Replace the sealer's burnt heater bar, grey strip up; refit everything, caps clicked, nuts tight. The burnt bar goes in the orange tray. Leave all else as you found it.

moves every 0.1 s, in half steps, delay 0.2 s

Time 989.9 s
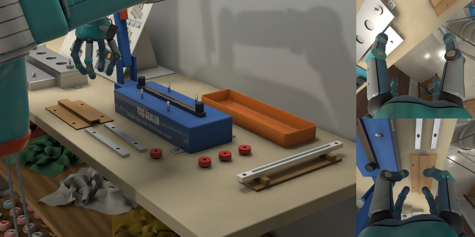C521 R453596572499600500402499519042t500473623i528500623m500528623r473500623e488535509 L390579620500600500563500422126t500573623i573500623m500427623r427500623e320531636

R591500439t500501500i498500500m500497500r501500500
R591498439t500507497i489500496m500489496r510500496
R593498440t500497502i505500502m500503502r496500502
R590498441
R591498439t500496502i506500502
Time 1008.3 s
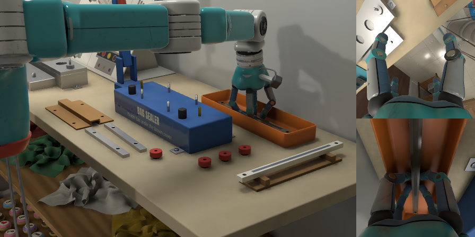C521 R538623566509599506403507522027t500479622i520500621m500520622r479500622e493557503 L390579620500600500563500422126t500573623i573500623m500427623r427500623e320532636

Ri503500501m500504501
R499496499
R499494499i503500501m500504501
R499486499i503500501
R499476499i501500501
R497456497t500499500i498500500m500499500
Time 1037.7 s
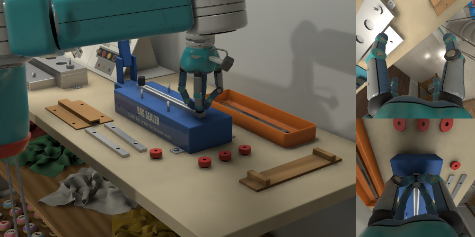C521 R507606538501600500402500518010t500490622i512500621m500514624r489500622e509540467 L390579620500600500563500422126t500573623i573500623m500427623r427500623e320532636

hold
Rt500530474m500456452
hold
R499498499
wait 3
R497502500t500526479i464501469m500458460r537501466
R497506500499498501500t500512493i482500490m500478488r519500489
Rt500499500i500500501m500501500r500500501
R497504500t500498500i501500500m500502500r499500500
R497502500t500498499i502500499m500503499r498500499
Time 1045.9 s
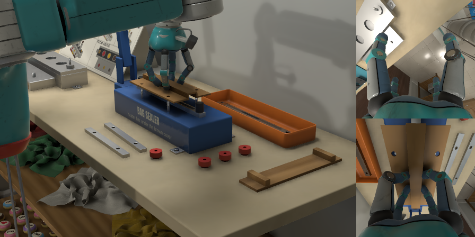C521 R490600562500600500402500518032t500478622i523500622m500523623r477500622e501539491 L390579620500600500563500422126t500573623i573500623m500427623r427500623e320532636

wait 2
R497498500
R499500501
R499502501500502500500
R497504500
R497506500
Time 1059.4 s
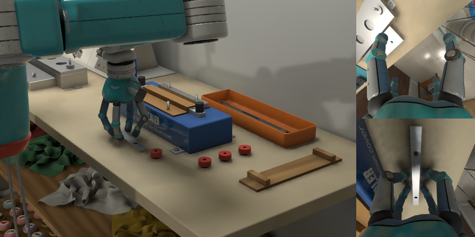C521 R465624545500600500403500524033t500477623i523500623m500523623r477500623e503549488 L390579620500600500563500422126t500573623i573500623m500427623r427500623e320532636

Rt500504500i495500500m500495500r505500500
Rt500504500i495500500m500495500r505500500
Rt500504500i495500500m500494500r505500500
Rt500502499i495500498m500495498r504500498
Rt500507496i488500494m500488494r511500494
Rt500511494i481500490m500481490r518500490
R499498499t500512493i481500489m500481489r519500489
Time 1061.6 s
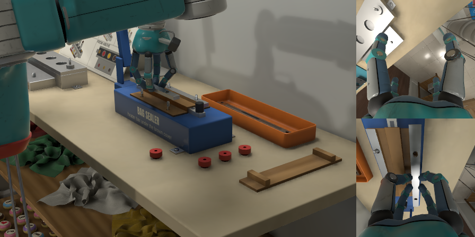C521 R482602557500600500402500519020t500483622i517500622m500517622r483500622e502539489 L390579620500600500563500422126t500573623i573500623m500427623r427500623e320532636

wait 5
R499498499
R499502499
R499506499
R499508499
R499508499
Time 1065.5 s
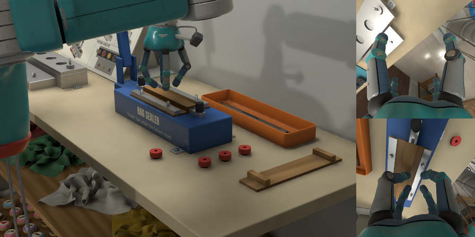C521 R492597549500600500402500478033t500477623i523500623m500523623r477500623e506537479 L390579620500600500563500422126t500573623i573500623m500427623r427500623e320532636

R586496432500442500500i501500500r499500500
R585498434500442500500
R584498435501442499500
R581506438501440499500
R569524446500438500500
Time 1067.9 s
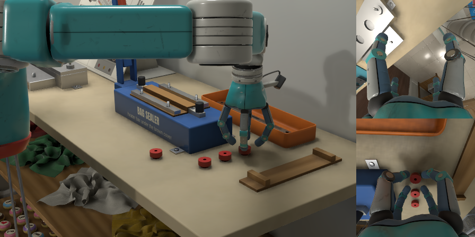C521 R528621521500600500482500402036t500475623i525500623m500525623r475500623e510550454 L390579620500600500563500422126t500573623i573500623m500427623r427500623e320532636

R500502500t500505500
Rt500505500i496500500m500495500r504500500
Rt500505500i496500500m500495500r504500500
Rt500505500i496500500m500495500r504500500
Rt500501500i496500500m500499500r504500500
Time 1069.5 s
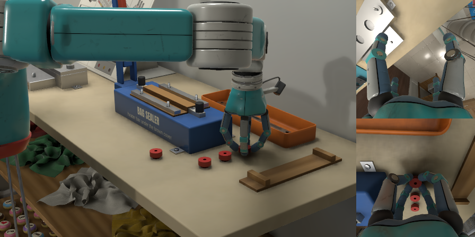C521 R529620521500600500483500401020t500484623i516500623m500518623r482500623e510549453 L390579620500600500563500422126t500573623i573500623m500427623r427500623e320532636

R487418515501414499500
R479420527501396499500
R467432543500388500500
R458450559500388500500t500509496i490500495m499488494r511500495
R449470573500390500500i489500495m499486494r513500495
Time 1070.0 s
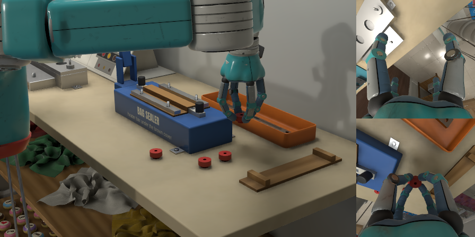C521 R525603525501600501550500413020t500484623i516500623m500518623r482500623e510542456 L390579620500600500563500422126t500573623i573500623m500427623r427500623e320532636

R443484583500392500500t500510495i488500494m499486493r513500494e492494578
R439492587500396500500t500509496i491500496m499488495r511500495
R438496589501398499500t500508497i492500497m499489496r510500496
R438498589501398499500t500507497i493500497m499490496r509500496
R439498587500400500500m499490495
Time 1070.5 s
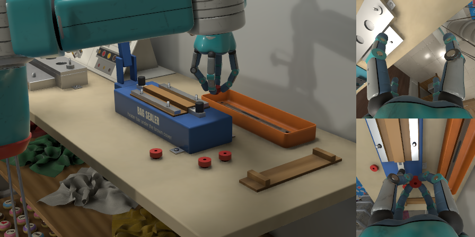C521 R511597547500600500600500495020t500484623i516500622m500517623r482500623e507541477 L390579620500600500563500422126t500573623i573500623m500427623r427500623e320532636

R438498589500400500500i492500496m499489495
R439498587501400499500
R444502579503400500500
R453508565503406500500
R470514540501428499500
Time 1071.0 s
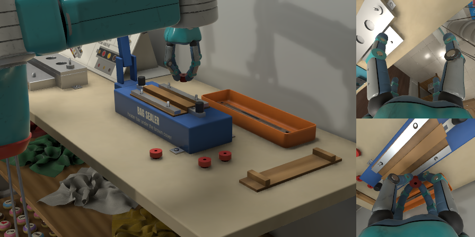C521 R495597571501600500564500577020t500484624i516500622m500517623r482500623e496543501 L390579620500600500563500422126t500573623i573500623m500427623r427500623e320532636

R487514518501450499500
R496508504500474500500
Rm499490496
hold
hold
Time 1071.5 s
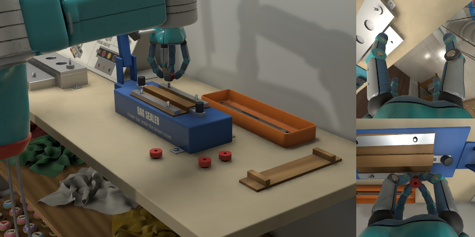C521 R490601579500600500520500598020t500484624i516500622m500517623r482500623e492545506 L390579620500600500563500422126t500573623i573500623m500427623r427500623e320532636

hold
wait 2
R499498499m499490495
R497500497m499490495
R497502497m499490495
R500504497m499490496
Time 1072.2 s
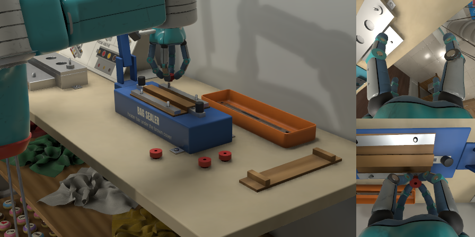C521 R489601579501600500520500598020t500484624i516500622m500518623r482500623e492545506 L390579620500600500563500422126t500573623i573500623m500427623r427500623e320532636

R500508497m499490496
R499508499500498500500m499490496
R499508499m499490496
R499508499m499490496
R499506499m499490496
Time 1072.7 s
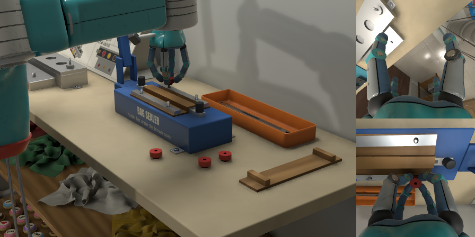C521 R490604578501600500519500598020t500484624i516500622m500518623r482500623e492547506 L390579620500600500563500422126t500573623i573500623m500427623r427500623e320532636

Rm499489495
R499496499t500508496i491500496m498488495r510500496
Rm498488495
Rm498488495
Rm498488495
Rm498488495
Rm498488495
R500496497500526500500t500507497i492500496m499489496r509500496
R500498497500574500500m499489496
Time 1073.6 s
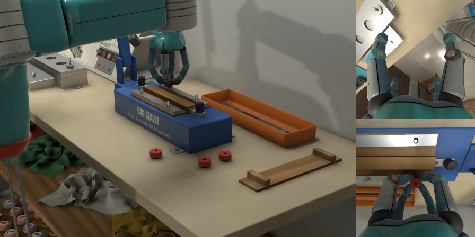C521 R489604578501600500521500598020t500484623i516500622m500518623r482500623e492547506 L390579620500600500563500422126t500573623i573500623m500427623r427500623e320532636

R499498499500606500500m499489495
R499498499499618499500t500508496i490501495m498488494r510501495
R500498497497618500500t500509496i489501495m498486494r511501495
R500498497499620501500t500510495i488501494m499485493r512501494
R500498497500620500500i488501494m499486493
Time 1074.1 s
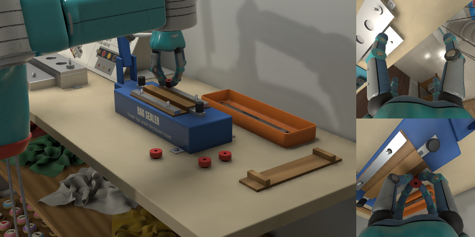C521 R489604579501600500588500547020t500484623i517500622m500518623r483500622e491547507 L390579620500600500563500422126t500573623i573500623m500427623r427500623e320532636

R500498497499620499500i488501494m499486493
R500498497497620500500i488501494m499486494r512501495
R498498496499618501500i488501494m499486494r512501495
R498498496500618500500i488501494m499486494r512501495
R498498496499620499500i488501494m499486493
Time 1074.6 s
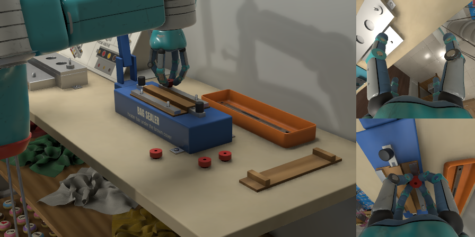C521 R490604579500600500582500443020t500484623i517500622m500517623r483500622e491546507 L390579620500600500563500422126t500573623i573500623m500427623r427500623e320532636

R498498496497620500500i488501494m499486494r512501495
R498498496497620500500i488501494m499486494r512501495
R498498496497618500500i488501494m499486494r512501495
R497498497499618499500i488501494m499487494r512501494
R497498497500620500500
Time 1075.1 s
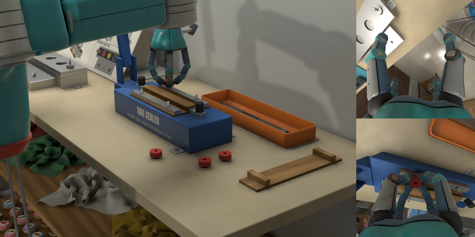C521 R490604579499600500487500401020t500483623i516500622m500517623r483500623e491546507 L390579620500600500563500422126t500573623i573500623m500427623r427500623e320532636

R497498497500618500500
R497498497499620501500
R497498497497620500500
R497498497497618500500
R497498497499620499500
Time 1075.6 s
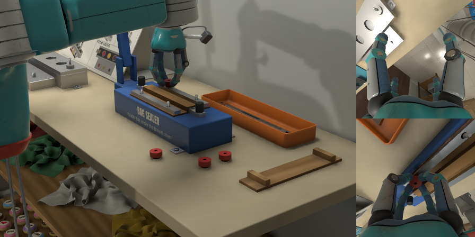C521 R490605579499600501406500466020t500484623i516500622m500517623r482500623e492545506 L390579620500600500563500422126t500573623i573500623m500427623r427500623e320532636

R497498497500620500500
R497498497499620501500
R499498499499620501500i489501495m499486493
R499498499497618500500
R499498499499592499500t500505498i494500498m499493497r506500498
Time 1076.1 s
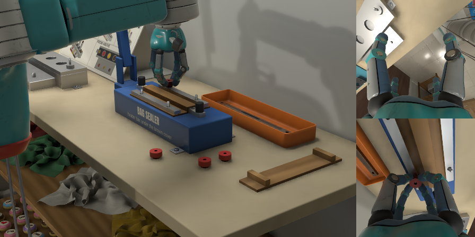C521 R490605578500600501427499569020t500484623i516500622m500517623r482500623e492544506 L390579620500600500563500422126t500573623i573500623m500427623r427500623e320532636

R499498499500544500500t500499500i499500500m500499500r500500501
R499498499500484500500t500498500i501500500m500501500r498500500
R499498499500426500500t500497500i503500500m500503500r497500500
R499498499500392500500t500496499i504500499m500504499r496500499
R499498499503380500500t500494500i507500500m500506500r494500500
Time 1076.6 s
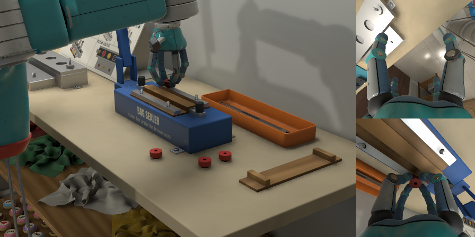C521 R490605578500600500431500573025t500481623i518500622m500520624r480500623e491543506 L390579620500600500563500422126t500573623i573500623m500427623r427500623e320532636

R499496499503380500500m500505500
R499496499501380501500i504500501r497500500
R500496500500380500500
R500498500501380499500
R499498499503378500500
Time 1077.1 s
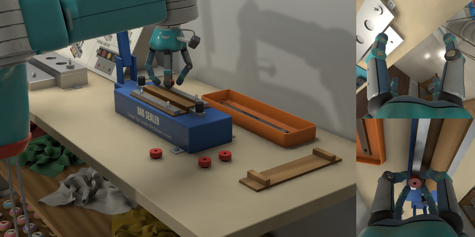C521 R490605578499600500404499471036t500476623i524500623m500525624r475500623e492545506 L390579620500600500563500422126t500573623i573500623m500427623r427500623e320532636

R499496499501378501500
R499496499500378500500
R499496499503380500500
R499496499503380500500
R499496499503378500500
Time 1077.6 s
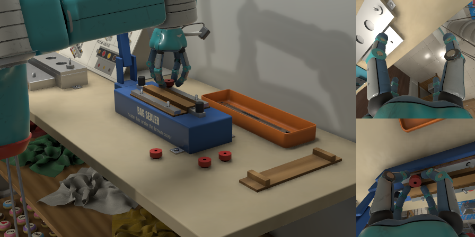C521 R489605578499600500473499404036t500476623i525500623m500525624r475500623e492546507 L390579620500600500563500422126t500573623i573500623m500427623r427500623e320532636

R497498500500380500500
R499498499500380500500
R501496499503378500500
R501496499503380500500
R499498499500378500500
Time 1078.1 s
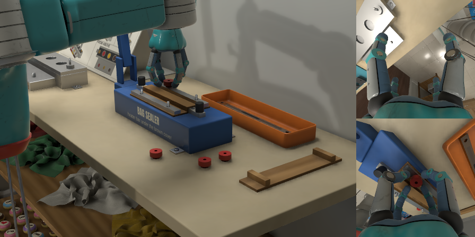C521 R490604578500600500581500442036t500476623i525500623m500525624r475500623e491546507 L390579620500600500563500422126t500573623i573500623m500427623r427500623e320532636

R496498499500378500500
R499496499501378501500
R501496499503380500500
R500498500503380500500
R499498499500378500500
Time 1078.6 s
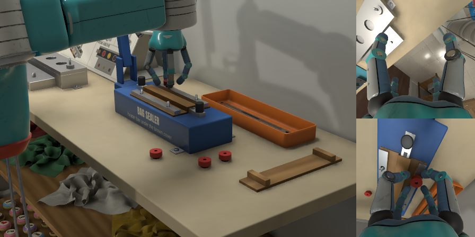C521 R490604578500600500593500537036t500476623i525500623m500525624r475500623e492547506 L390579620500600500563500422126t500573623i573500623m500427623r427500623e320532636

R499496499500380500500t500506499i495500500m500494499r504500500
R499496499503380500500t500506499
R499496499503406500500t500505500m500494500r504500500
R499498499500452500500t500504500i495500500m500495500r504500500
Rt500504500i495500500m500495500r504500500
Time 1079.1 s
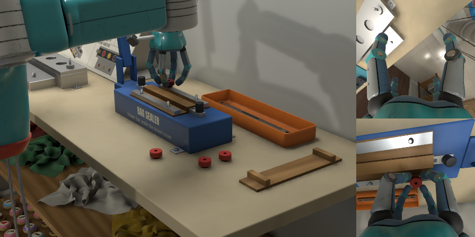C521 R490604578500600501515499599026t500481623i521500623m500520623r478500623e492547506 L390579620500600500563500422126t500573623i573500623m500427623r427500623e320532636

Rt500505500i495500500m500500499r504500500
R499496499t500499500i495500500r505500500
R499496499500528500500t500501500i498500499m500497499r501500500
R500498500500574500500t500504498i493500497m500490497r506500497
R500498500499608499500t500509496i488500494m500486495r511500494
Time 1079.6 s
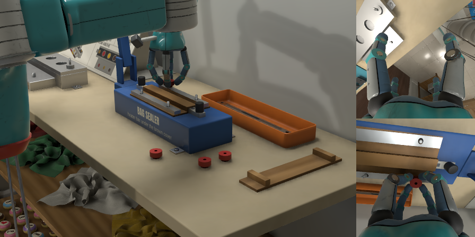C521 R489604578500600500517500599024t500482623i517500624m500520623r481500624e492547506 L390579620500600500563500422126t500573623i573500623m500427623r427500623e320532636

R499498499499620499500t500510495i486500492m500485493r513500493
R500496497500622500500i486500493m500486494r512500494
R500496497500620500500
R500496497497622500500
R500496497497622500500
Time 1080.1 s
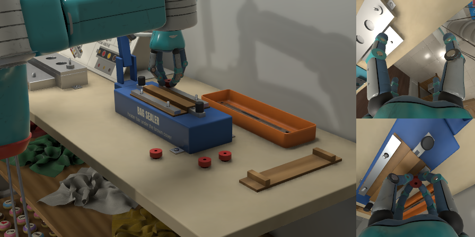C521 R489605579500600500597500524020t500484623i516500623m500518623r483500622e492547506 L390579620500600500563500422126t500573623i573500623m500427623r427500623e320532636

R500496497499622499500
R498496496500622500500
R498496496500624500500
R498496496499622501500
R498496496497620500500
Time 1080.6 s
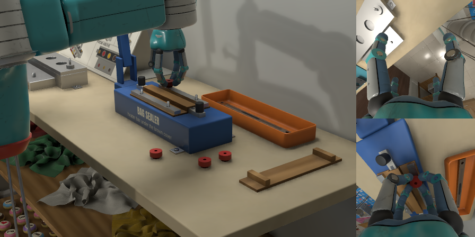C521 R490605579500600500563500423020t500484623i517500623m500518623r483500622e491546507 L390579620500600500563500422126t500573623i573500623m500427623r427500623e320532636

R498496496497620500500
R498496496497622500500
R497496495500622500500
R496496496500622500500
R497496497497622500500
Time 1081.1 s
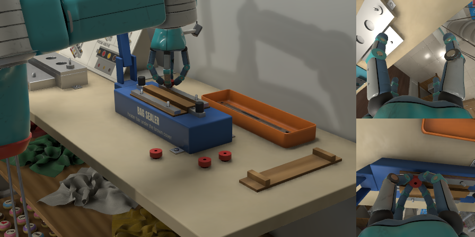C521 R490605579500600500469500405020t500483623i516500623m500517623r483500622e492545506 L390579620500600500563500422126t500573623i573500623m500427623r427500623e320532636

R497496497497622500500
R496496496500622500500
R497496497500620500500
R497498497499622501500e500504503
R496498499497622500500
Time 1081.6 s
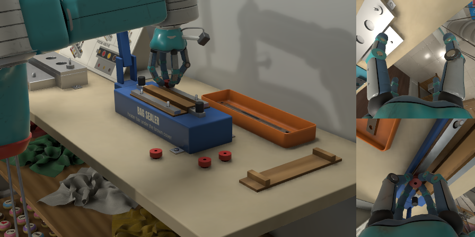C521 R490605578500600501401500485020t500484623i516500623m500517623r482500622e492544506 L390579620500600500563500422126t500573623i573500623m500427623r427500623e320532636

R496496499499620501500
R497496497500620500500
R499498499499620499500
R499498499499594499500t500505498i493500497m500493497r506500498
R499496499500546500500t500499500i499500500m500499500r500500501
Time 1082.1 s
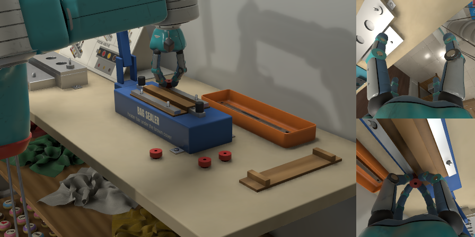C521 R490605578500600500451500587020t500484623i516500623m500517623r482500622e492544506 L390579620500600500563500422126t500573623i573500623m500427623r427500623e320532636

R499496499500486500500t500498500i502500500m500501500r499500500
R499498499500428500500t500497500i503500500m500502500r497500500
R499498499501390501500t500496500i504500499m500503499r496500499
R499496499501380501500t500494500i506500500m500506500r494500500
R500496500501380499500i506500500m500505500r494500500
